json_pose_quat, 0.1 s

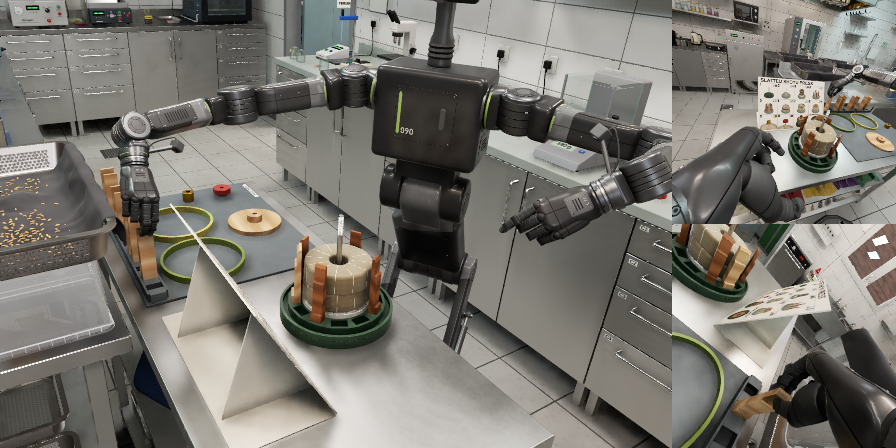R 617 -443 157, 17 -5 -98, 53 84 5, 5, tips 15 37 124, 24 56 126, 6 57 125, -10 40 65, -21 39 58. L 431 316 292, -35 -62 -70, -87 49 0, 43, tips 15 -7 124, 15 -86 125, 6 -44 74, -10 -40 66, -22 -39 59. Base. Camera 1427 405 741, -81 -38 -45, -45 89 5
{"right": {"position": [0.617, -0.443, 0.157], "rotation": [0.088, 0.279, 0.956, 0.002], "gripper": 0.005, "thumb": [0.015, 0.037, 0.124], "index": [0.024, 0.056, 0.126], "middle": [0.006, 0.057, 0.125], "ring": [-0.010, 0.040, 0.065], "little": [-0.021, 0.039, 0.058]}, "left": {"position": [0.431, 0.316, 0.292], "rotation": [0.332, 0.465, -0.797, 0.193], "gripper": 0.043, "thumb": [0.015, -0.007, 0.124], "index": [0.015, -0.086, 0.125], "middle": [0.006, -0.044, 0.074], "ring": [-0.010, -0.040, 0.066], "little": [-0.022, -0.039, 0.059]}, "base": [0.000, 0.000, 0.000]}

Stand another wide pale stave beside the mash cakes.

{"right": {"position": [0.607, -0.428, 0.187], "rotation": [0.089, 0.288, 0.954, 0.007], "gripper": 0.000, "thumb": [0.017, 0.060, 0.116], "index": [0.021, 0.044, 0.121], "middle": [0.006, 0.049, 0.120], "ring": [-0.010, 0.040, 0.062], "little": [-0.021, 0.039, 0.056]}, "left": {"little": [-0.021, -0.039, 0.059]}}
